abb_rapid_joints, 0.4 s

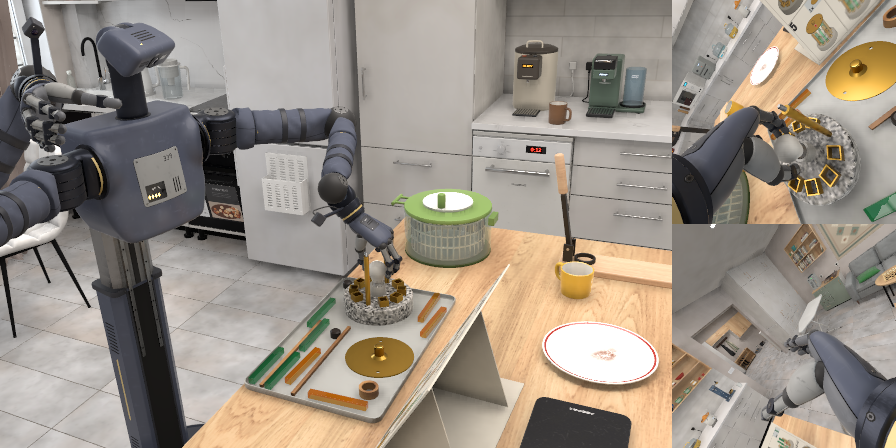R joints 86 64 -28 120 38 -94 124, 517 -380 647, 95 29 -13, 30 -95 5, 96, tips 15 -12 123, 21 106 124, 4 106 125, -13 107 122, -28 104 102. L joints 82 60 -100 117 40 -71 73, 528 279 110, -1 13 -99, -99 -11 0, 51, tips 15 -14 124, 23 -79 125, 6 -80 125, -10 -42 60, -22 -40 54. Torso joints 795. Camera 1409 -892 866, -60 70 -40, 77 63 -6
T_ROB_R: MoveAbsJ [85.5,64.1,-27.6,119.6,38.5,-94.4,124.2], vmax, fine, tool0;
T_ROB_R: g_MoveTo 96.0;
T_ROB_R: Set_thumb [14.9,-12.0,123.1];
T_ROB_R: Set_index [21.1,105.6,124.2];
T_ROB_R: Set_middle [3.9,106.3,125.3];
T_ROB_R: Set_ring [-12.5,106.7,121.6];
T_ROB_R: Set_little [-28.2,104.4,102.2];
T_ROB_L: MoveAbsJ [82.4,60.1,-99.9,116.8,40.0,-70.6,73.4], vmax, fine, tool0;
T_ROB_L: g_MoveTo 51.0;
T_ROB_L: Set_thumb [15.3,-13.6,124.4];
T_ROB_L: Set_index [23.5,-79.4,125.5];
T_ROB_L: Set_middle [6.2,-79.9,125.4];
T_ROB_L: Set_ring [-10.0,-41.8,59.5];
T_ROB_L: Set_little [-21.9,-40.2,53.9];
Set_torso [795.0];

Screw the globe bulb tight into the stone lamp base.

T_ROB_R: MoveAbsJ [86.3,63.6,-27.7,119.0,38.5,-94.8,123.7], vmax, fine, tool0;
T_ROB_L: MoveAbsJ [82.5,47.7,-98.0,108.7,47.7,-97.2,106.1], vmax, fine, tool0;
T_ROB_L: g_MoveTo 51.1;
T_ROB_L: Set_thumb [14.9,-13.8,124.5];
T_ROB_L: Set_index [23.4,-79.6,125.5];
T_ROB_L: Set_middle [6.1,-80.1,125.1];
T_ROB_L: Set_ring [-10.0,-41.1,64.4];
T_ROB_L: Set_little [-21.4,-39.5,57.8];
Set_torso [791.1];
